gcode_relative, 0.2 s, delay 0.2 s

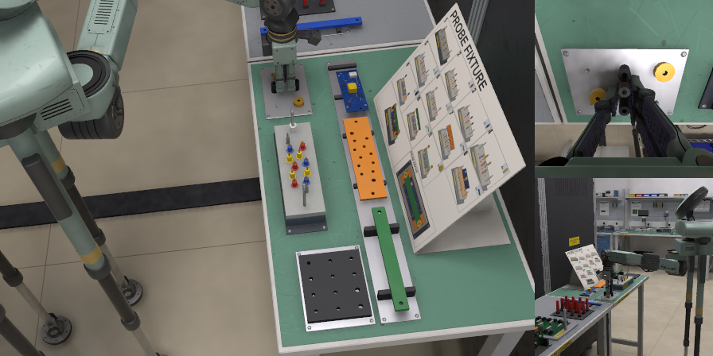R 670 17 833, 0 0 -100, -37 -93 0, 14. Camera 201 -952 1918, 23 55 -81, 89 -45 -6

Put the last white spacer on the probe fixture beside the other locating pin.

G91 G1 X0.0 Y0.0 Z2.6 A0.0 B0.0 C0.0 S0.3
